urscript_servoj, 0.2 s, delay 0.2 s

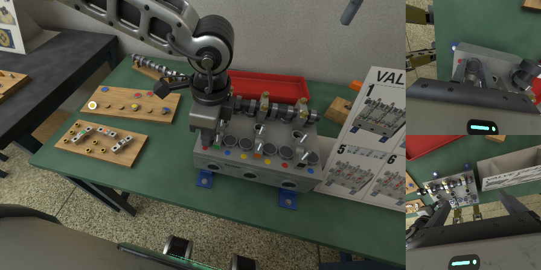R joints 128 33 -108 82 -60 98 -134, 468 -178 350, 0 0 -100, 0 -100 0, 110. L joints 112 25 -117 116 -79 66 -6, 359 69 123, 0 0 -100, 100 0 0, 31. Torso joints 378. Base. Head 14 53. Camera 111 18 462, 58 15 -80, 25 -97 0
servoj([2.2328, 0.5801, -1.8865, 1.4293, -1.0430, 1.7180, -2.3416]) # right
rq_move(0) # right
servoj([1.9494, 0.4331, -2.0477, 2.0228, -1.3814, 1.1502, -0.1026]) # left
rq_move(183) # left
set_torso([0.378])
set_base([0.000, 0.000, 0.0000])
set_head([0.2524, 0.9314])

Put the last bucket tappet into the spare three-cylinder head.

rq_move(156) # left
set_base([0.000, 0.000, 0.0003])
